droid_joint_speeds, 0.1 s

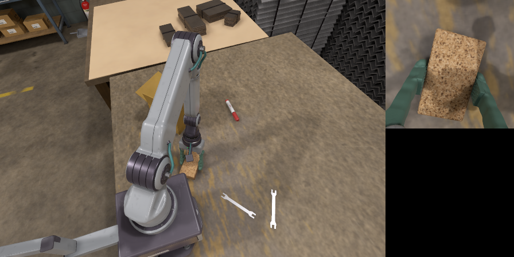R joints 36 61 132 -1 4 1, 188 -137 22, -23 17 -96, 58 81 0, 61. Camera -170 -102 741, 58 -10 -81, -28 -96 -9

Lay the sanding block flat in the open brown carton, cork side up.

[0.00, -0.15, 0.07, 0.02, 0.08, -0.02, 0.50]
